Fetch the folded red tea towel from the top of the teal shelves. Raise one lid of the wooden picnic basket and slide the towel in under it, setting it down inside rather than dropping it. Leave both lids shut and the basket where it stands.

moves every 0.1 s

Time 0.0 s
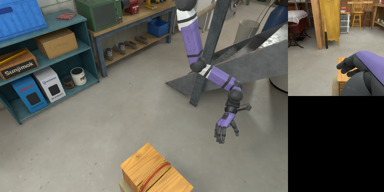C545 R616709380526577441411496455093t515490622i521603619m504605623r487605619l472601598e582657477

hold
R497497489500496502500
R491493471501489504500
R485488457501484506500
R481485456501483507500
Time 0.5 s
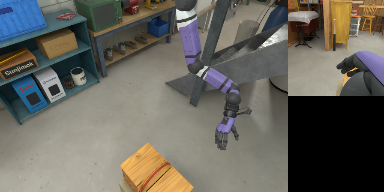C545 R612705368530579446419491442093t515490622i521603619m504605623r487605619l472601598e578658475

R479483460499483508500
R477481462497483509500
R474479467496484510500
R473478470496485510500
R472477474495486511500
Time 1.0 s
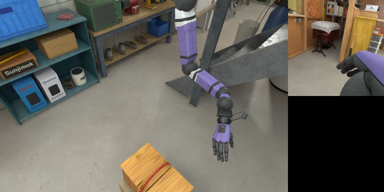C545 R600696351530582451440476423093t515490622i521603619m504605623r487605619l472602598e569660472

R471477477495486511500
R470477481494487512500
R469477483494487512500
R470476487493488513500
R469476490493489513500
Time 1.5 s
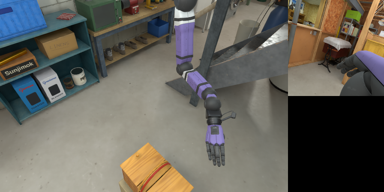C545 R585684343523583448465457416093t515490622i521603619m504605623r487605619l472602598e561661472

R469478493493490514500
R469478494494490514500
R470478497494491514500
R470479499494491515500
R471480502493492515500
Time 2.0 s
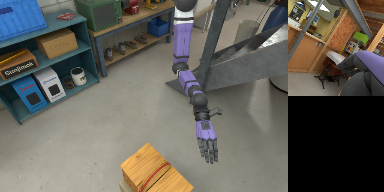C545 R569673341511581443492443418093t515490622i521603619m504605623r487605619l472602598e555662474

R471480503493492515500
R479486504495494512500
R489493501
hold
hold
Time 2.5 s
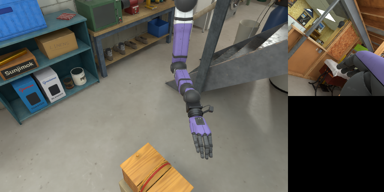C545 R562668342504579438505438422093t515490622i521603619m504605623r487605619l472602598e553662476

hold
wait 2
Re500504499
R500499500e500508498
Re500511497
Re500512497
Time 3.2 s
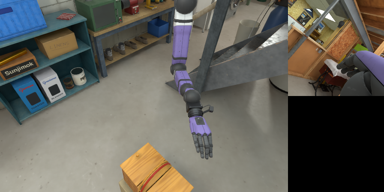C545 R562668342504579438505438422093t515490622i521603619m504605623r487605619l472602598e553665475

Re500514496
Re500516495
Re500518494
Re500519493
Re500520492
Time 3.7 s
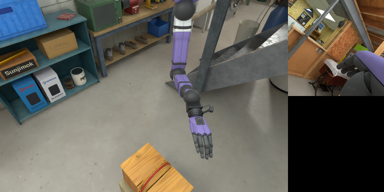C545 R562668342504579438505438422093t515490622i521603619m504605623r487605619l472602598e553673473

R500499500e500520491
Re500520491
Re500519490
Re500519490
Re500519489
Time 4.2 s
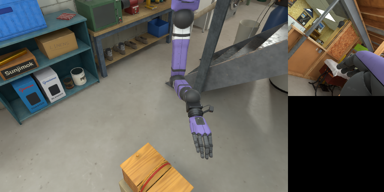C545 R562668342504579438505438421093t515490622i521603619m504605623r487605619l472602598e553683469

Re500519489
Re500518488
Re500517489
Re499514490
R501501500e499511492
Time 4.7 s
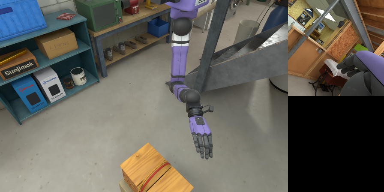C545 R562668342504579438505438421093t515490622i521603619m504605623r487605619l472602598e553692463

Re499509493
hold
Re499504497
hold
hold
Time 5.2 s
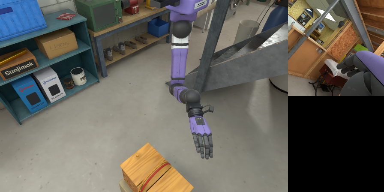C545 R562668342504579438505438421093t515490622i521603619m504605623r487605619l472602598e553695461

hold
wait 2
B500500499
B500499496
B500498491
B500497485
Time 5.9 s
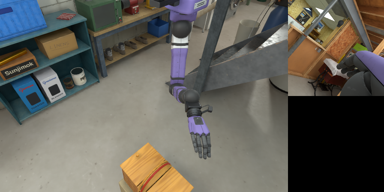C545 R559668342503579438504438421093t515490622i521603619m504605623r487605619l472602598e552695462

B500496480
B500495475
B500494470
B500492464
B501491460
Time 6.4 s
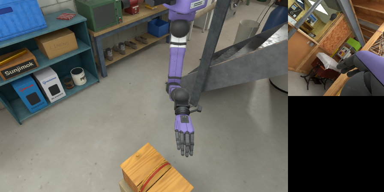C545 R542668344497579438496438421093t515490622i521603619m504605623r487605619l472602598e547695464

B502489455
R499500499500500500500 B502487451
B502485446
B503483442
B504482437
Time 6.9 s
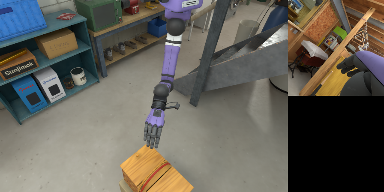C545 R509668353486579440482438423093t515490622i521603619m504605623r487605619l472602598e536695469

B506480433
B508478430
B509475427
B511474424
B514473420
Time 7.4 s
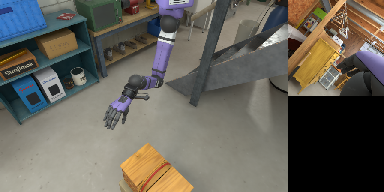C545 R463668376471579446463438430093t515490622i521603619m504605623r487605619l472602598e520695482

B517471417
B519470415
B522470413
B525470411
B528470409
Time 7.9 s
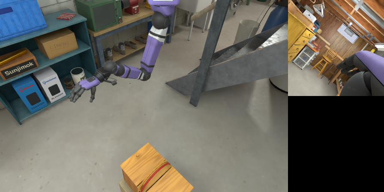C545 R413668417456579457444438445093t515490622i521603619m504605623r487605619l472602598e499694501

B531471408
B534472407
B537474406
B539476405
B540478405
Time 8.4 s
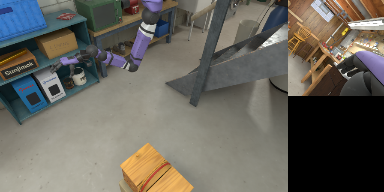C545 R368668474445579473429438465093t515490622i521603619m504605623r487605619l472602598e477695526

B541481405
B542485405
B542488406
B542490407
B541493409
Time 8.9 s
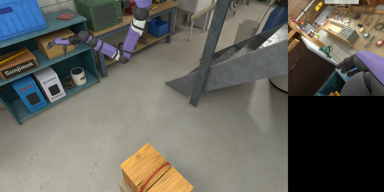C545 R339668539439579492422438490093t515490622i521603619m504605623r487605619l472602598e459694553

B540496410
B538499412
B536501414
B534503416
B531504419
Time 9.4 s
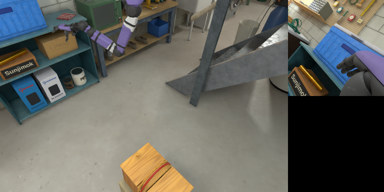C545 R327668599439579511422438514093t515490622i521603619m504605623r487605619l472602598e446695578

B529506421
B526507425
B523508428
B520508432
B518508435
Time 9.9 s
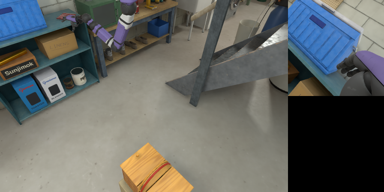C545 R330668645444579525428438533093t515490622i521603619m504605623r487605619l472602598e440695596

B516508440
B514508444
R500500499 B512507448
B510506452
B508506457
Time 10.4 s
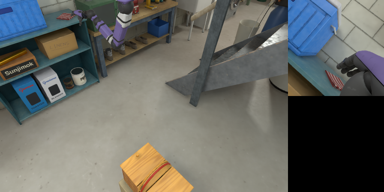C545 R340668675450579535436438545093t515490622i521603619m504605623r487605619l472602598e439695607

B506505463
B505504468
B504503472
B503503477
B503503482
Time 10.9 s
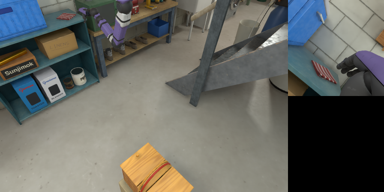C545 R347668690453579540441438552093t515490622i521603619m504605623r487605619l472602598e439695613

B502502488
B501501493
hold
hold
hold
B502502500
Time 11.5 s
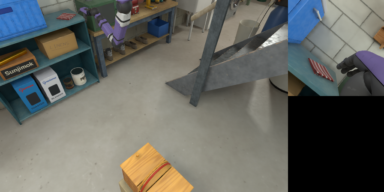C545 R349668692454579541441438553093t515490622i521603619m504605623r487605619l472602598e439695614

B507507500
B515515500
B525525501
B533534502
B540541502
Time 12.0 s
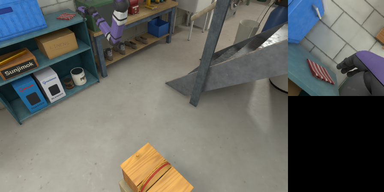C545 R340668701454579541441438552093t515490622i521603619m504605623r487605619l472602598e430695622

B545545502
B549549502
B550551503
B550550503
B548547502
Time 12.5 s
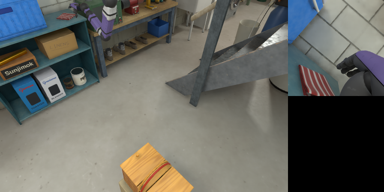C545 R315668724454579541441438552093t515490622i521603619m504605623r487605619l472602598e407695647

B544544502
B539539502
B532532502
B524524501
B515515501
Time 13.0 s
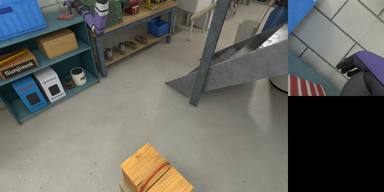C545 R297668742453579541441438552093t515490622i521603619m504605623r487605619l472602598e389695665

hold
hold
hold
hold
hold
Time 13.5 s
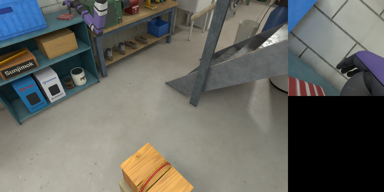C545 R295668743454579541440438552093t515490622i521603619m504605623r487605619l472602598e387695667

hold
Rt515498499i500492502m500491500r500501499l500494503
Rt522498499i500482504m500481502r499495501l499490505
Rt521498498i501482504m499481501r498481504l497489505
Rt519500497i502492502m499485501r498481504l498491504
Rt518500496i501491501m500486500r499481502l500491503
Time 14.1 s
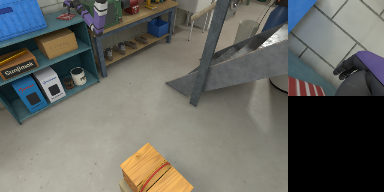C545 R295668744453579541441438552083t539488620i522586623m503585624r486591623l469590604e387695667

Rt517501495i500488500m500487500r501481500l501492503
Rt517501495i499488501m500487500r502482499l502490502
Rt516502494i499491500m500487499r502485498l502491502
Rt516502493i499492500m501489499r501490498l502493501
Rt516503492i499489499r500493497
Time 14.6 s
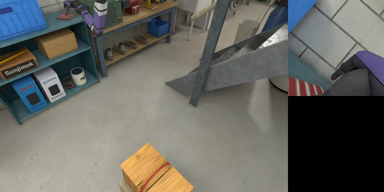C545 R295668744453579541441438552065t564490613i522573624m503567624r487568622l471577607e387695667

Rt515503491i499490499
Rt514503491i500493499
Rt512503491
R491503507501498499500t510503492
R475508520502494496500t509503492
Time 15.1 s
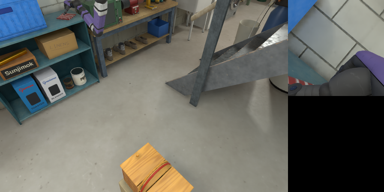C545 R294668744454579540440438551052t588495598i521561623m504562623r487562619l472575607e387694667

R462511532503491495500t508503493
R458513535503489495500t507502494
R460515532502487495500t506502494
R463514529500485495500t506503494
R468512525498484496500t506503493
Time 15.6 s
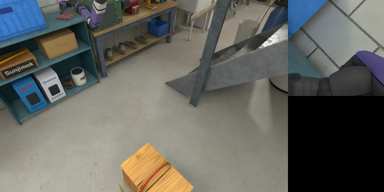C545 R275675759454582534426443535048t599498588i521561623m504562623r487562619l472575607e376682685

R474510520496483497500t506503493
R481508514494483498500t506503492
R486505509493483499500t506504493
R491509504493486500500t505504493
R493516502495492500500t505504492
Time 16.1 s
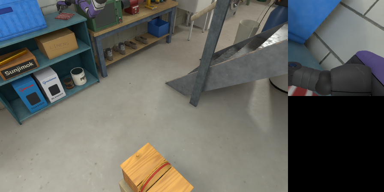C545 R265680765450586514416448518043t608504576i521561623m504562623r487562619l472575607e370664703

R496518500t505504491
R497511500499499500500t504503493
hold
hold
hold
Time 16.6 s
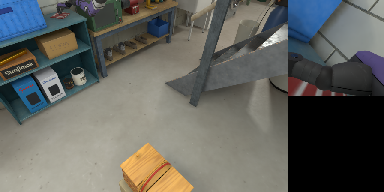C545 R264684765450586510416449517039t613508567i521561623m504562623r487562619l473575607e369662705

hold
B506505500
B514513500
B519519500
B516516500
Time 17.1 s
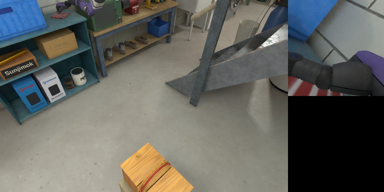C545 R260684770450586510416449517039t613508567i521561623m504562623r487562619l472575607e365662709

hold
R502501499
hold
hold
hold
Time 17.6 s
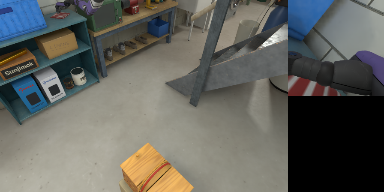C545 R258684772450586510416449517039t613508567i521561623m504562623r487562619l472575607e363662711

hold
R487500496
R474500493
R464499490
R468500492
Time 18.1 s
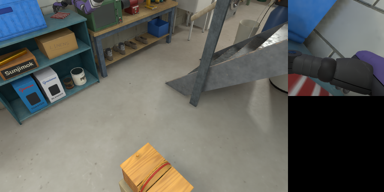C545 R250684769450586510416449517039t613508567i521561623m504562623r487562619l472575607e358658711

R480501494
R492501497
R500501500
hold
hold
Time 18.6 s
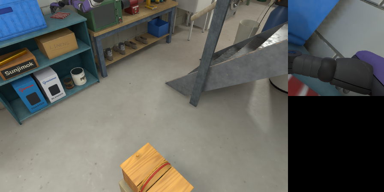C545 R245684768450586510416449517039t613508567i521561623m504562623r487562619l472575607e355655710

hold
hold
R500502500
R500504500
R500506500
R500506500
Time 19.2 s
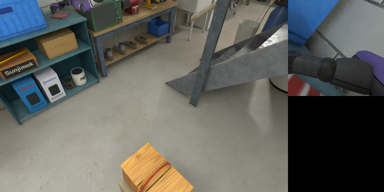C545 R245686768450586510416449517039t613508567i521561623m504562623r487562619l472575607e355655710

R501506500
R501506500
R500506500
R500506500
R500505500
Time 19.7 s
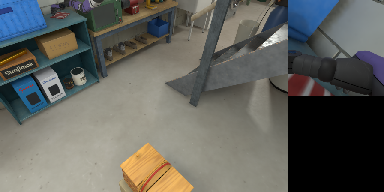C545 R245689768450586510416449517039t613508567i521561623m504562623r487562619l472575607e355655710

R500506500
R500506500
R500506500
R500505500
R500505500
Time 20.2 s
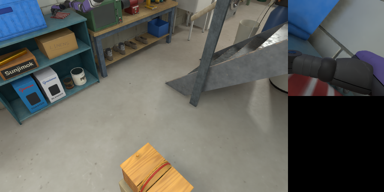C545 R245691768449586510416448517039t613508567i521561623m504562623r487562619l472575607e355655710

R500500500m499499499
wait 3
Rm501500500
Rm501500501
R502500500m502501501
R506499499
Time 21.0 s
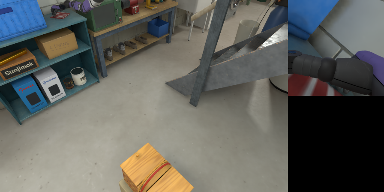C545 R245691768450586510416449517039t613508567i521561623m505561623r487562619l472575607e355655710

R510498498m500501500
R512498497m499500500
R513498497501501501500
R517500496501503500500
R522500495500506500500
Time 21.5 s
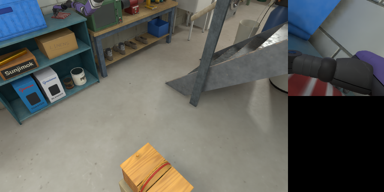C545 R251690767450586512416448518039t613508567i521561623m504562623r487562619l472575607e360664707

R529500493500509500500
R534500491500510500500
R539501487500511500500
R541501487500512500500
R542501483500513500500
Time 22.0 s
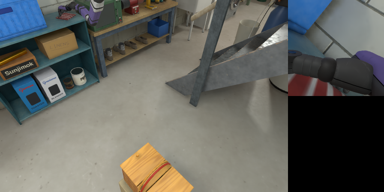C545 R269690762452586520421448533039t613508567i521561623m504562623r487562619l472575607e372682693

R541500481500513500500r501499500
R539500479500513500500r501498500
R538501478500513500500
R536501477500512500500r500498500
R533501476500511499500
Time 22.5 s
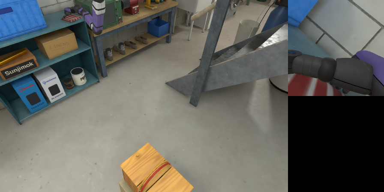C545 R288690752457585530430448549039t613508567i521561623m504562623r488561619l472575607e385695674

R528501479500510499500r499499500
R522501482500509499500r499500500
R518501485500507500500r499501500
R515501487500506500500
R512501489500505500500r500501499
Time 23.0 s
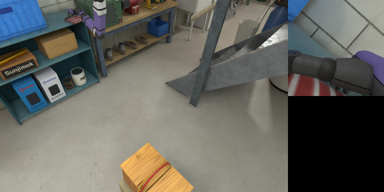C545 R300690743462585536438448559039t613508567i521561623m504562623r487562620l472575607e393700661

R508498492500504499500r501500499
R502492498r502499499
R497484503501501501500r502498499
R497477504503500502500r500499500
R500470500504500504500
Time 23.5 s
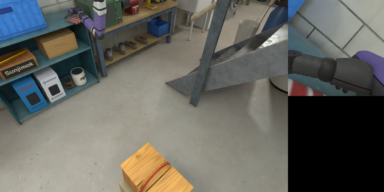C545 R301686742463585538441447561039t613508567i521561623m504562623r489562618l472575607e392699661

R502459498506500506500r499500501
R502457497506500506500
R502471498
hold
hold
